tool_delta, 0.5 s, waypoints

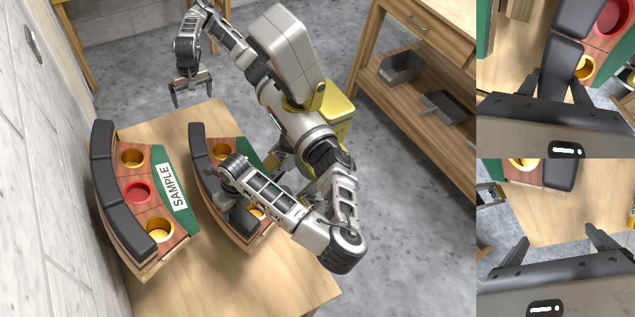R -158 860 868, 0 100 0, -90 0 -43, 110. L -12 892 460, 0 100 0, 76 0 65, 58. Base. Camera 1052, 0 81 58, 100 0 0

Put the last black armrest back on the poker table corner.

R500500500500500500500 L504499511500500502490 B500500500
